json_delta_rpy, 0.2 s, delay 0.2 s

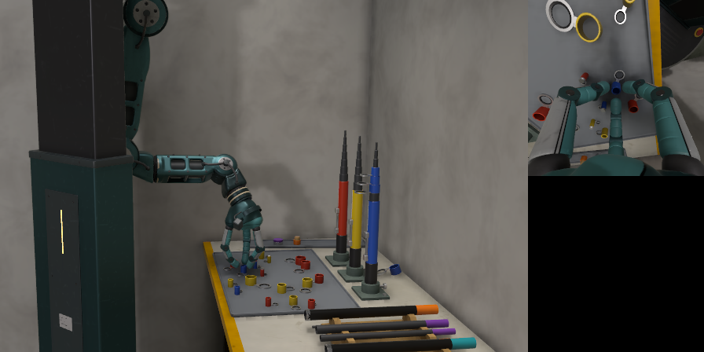R 235 -188 35, 0 0 -100, 0 100 0, 23, tips 0 -20 152, 18 10 152, -17 10 152. Base. Camera -1062 -1232 548, 79 59 -17, 61 -80 1

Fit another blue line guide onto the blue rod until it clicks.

{"arm": {"position": {"x": 0.0, "y": -0.1, "z": -1.2}, "grip": 0.10}}
